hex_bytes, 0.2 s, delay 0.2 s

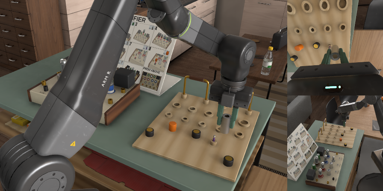R 250 515 748, 0 100 -1, 89 0 -45, 27. Base. Camera 610, 0 49 87, 100 -1 0

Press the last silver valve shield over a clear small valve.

8045C4766800800800FFF800800800
